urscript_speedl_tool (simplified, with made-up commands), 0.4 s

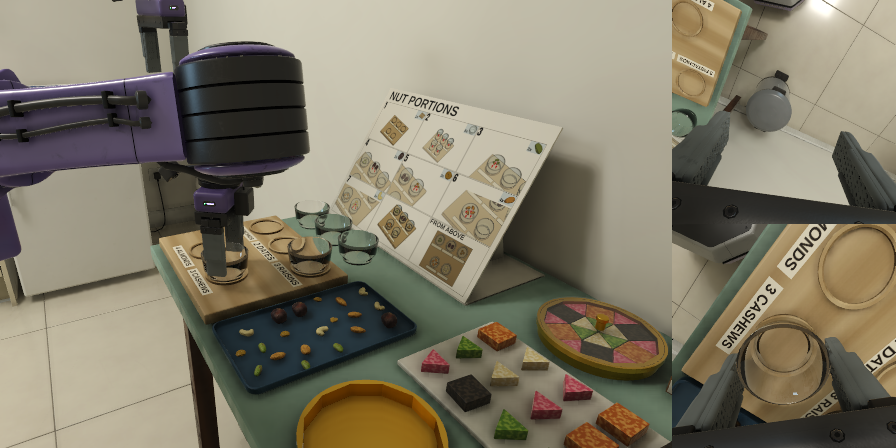R -165 360 676, 0 100 0, 14 0 99, 72. L -324 109 967, 0 100 0, -73 0 68, 94. Base. Camera 413, 1 41 91, 100 -3 0

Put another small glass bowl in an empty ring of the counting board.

right: speedl(in_tool([0.000, 0.000, 0.001, 0.00, 0.00, 0.00]), a=5)
right: rq_move(18)
left: speedl(in_tool([0.000, 0.000, 0.000, 0.00, 0.00, 0.00]), a=5)
left: rq_move(0)
set_base([0.000, 0.000, 0.000])
